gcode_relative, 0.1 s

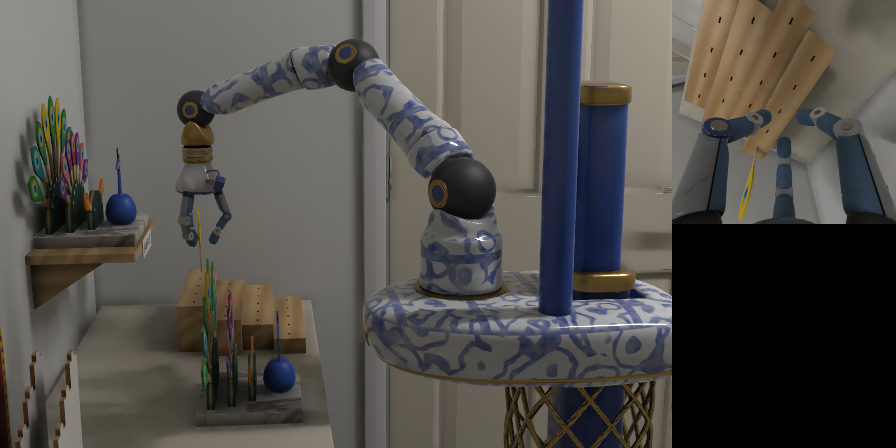R 520 -309 976, 1 5 -100, 100 0 1, 34, tips 0 -25 147, 22 12 146, -22 13 146. Base. Camera 385 1615 1394, -7 -98 -20, -100 7 -1

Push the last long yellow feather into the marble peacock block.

G91 G1 X4.6 Y-19.7 Z8.8 A-3.4 B-0.2 C0.1 S34.0
